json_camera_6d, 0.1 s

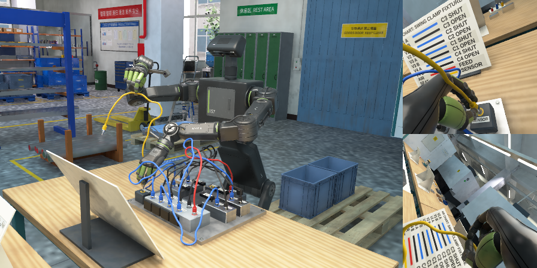R -246 -148 1359, -19 90 -39, 14 -37 -92, 0, tips 18 36 107, 19 51 108, 7 45 63, -10 43 56, -22 42 51. L -225 182 1443, -24 94 23, 46 -9 88, 6, tips 15 -36 123, 24 -59 126, 6 -55 124, -10 -43 56, -22 -42 50. Base. Camera 612, 3 -97 -23
{"right": {"position": [-0.246, -0.148, 1.359], "rotation": [0.971, 0.232, 0.055, 0.140, -0.370, -0.918], "gripper": 0.000, "thumb": [0.018, 0.036, 0.107], "index": [0.019, 0.051, 0.108], "middle": [0.007, 0.045, 0.063], "ring": [-0.010, 0.043, 0.056], "little": [-0.022, 0.042, 0.051]}, "left": {"position": [-0.225, 0.182, 1.443], "rotation": [-0.854, -0.318, 0.413, 0.462, -0.095, 0.882], "gripper": 0.006, "thumb": [0.015, -0.036, 0.123], "index": [0.024, -0.059, 0.126], "middle": [0.006, -0.055, 0.124], "ring": [-0.010, -0.043, 0.056], "little": [-0.022, -0.042, 0.050]}, "base": [0.000, 0.000, 0.000]}

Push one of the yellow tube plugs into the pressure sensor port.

{"right": {"position": [-0.247, -0.143, 1.359], "rotation": [0.971, 0.235, 0.056, 0.142, -0.370, -0.918], "gripper": 0.000, "thumb": [0.018, 0.043, 0.103], "index": [0.020, 0.044, 0.104], "middle": [0.007, 0.045, 0.063], "ring": [-0.010, 0.043, 0.056], "little": [-0.021, 0.041, 0.051]}, "left": {"position": [-0.226, 0.187, 1.443], "rotation": [-0.854, -0.305, 0.421, 0.461, -0.072, 0.884], "gripper": 0.000, "thumb": [0.016, -0.045, 0.120], "index": [0.023, -0.052, 0.123], "middle": [0.006, -0.051, 0.122], "ring": [-0.010, -0.043, 0.056], "little": [-0.022, -0.042, 0.050]}, "base": [0.000, 0.000, 0.000]}
